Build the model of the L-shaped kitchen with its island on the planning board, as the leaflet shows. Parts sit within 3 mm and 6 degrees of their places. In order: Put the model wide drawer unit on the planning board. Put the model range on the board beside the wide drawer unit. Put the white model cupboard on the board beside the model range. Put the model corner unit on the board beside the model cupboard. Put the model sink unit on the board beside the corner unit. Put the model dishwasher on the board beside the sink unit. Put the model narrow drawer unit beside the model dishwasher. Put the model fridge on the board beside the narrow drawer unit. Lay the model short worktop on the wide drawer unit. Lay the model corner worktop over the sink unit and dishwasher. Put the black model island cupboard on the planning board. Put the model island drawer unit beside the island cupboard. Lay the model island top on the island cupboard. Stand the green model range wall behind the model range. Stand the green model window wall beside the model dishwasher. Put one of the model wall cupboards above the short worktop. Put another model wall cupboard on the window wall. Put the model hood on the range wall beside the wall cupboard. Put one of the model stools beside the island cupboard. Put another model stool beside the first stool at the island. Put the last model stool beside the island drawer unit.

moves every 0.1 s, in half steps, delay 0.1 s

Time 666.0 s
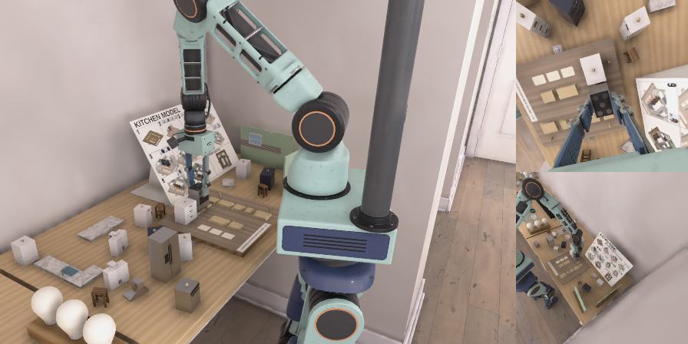C524 R455641534500600499412500548039e470503481

hold
R496502496500502500500
R495506490
R495508490
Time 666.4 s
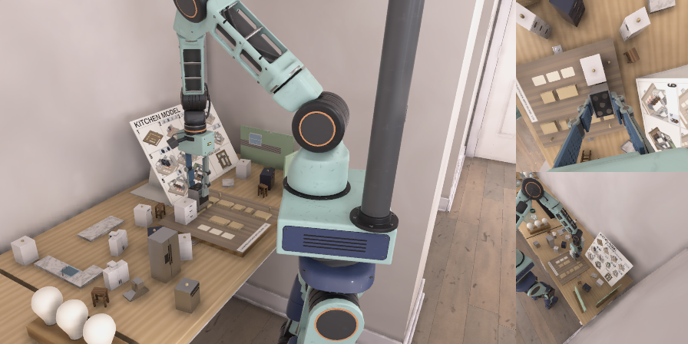C524 R455641534500600499413500549039e470503480

R496508492
R498510496
R500514498
R500512500
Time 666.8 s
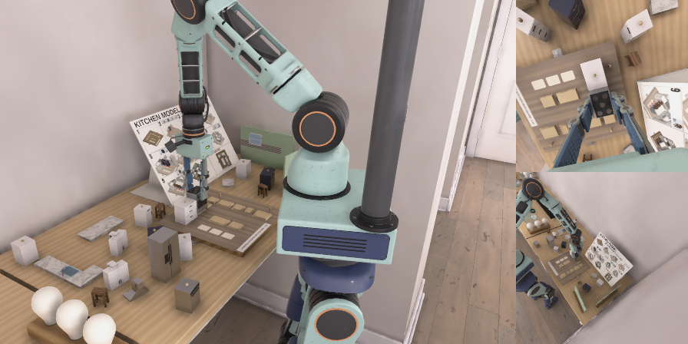C524 R454643532500600500413500549039e469504480

R500508502
hold
R500502500
R500502500
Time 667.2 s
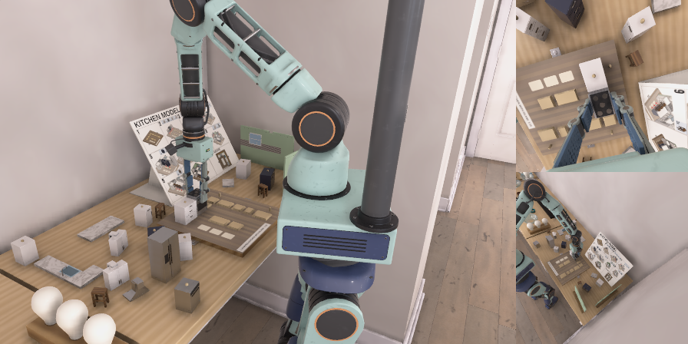C524 R454645532500600499413500549039e468505481

hold
hold
R500502500500500502521
hold
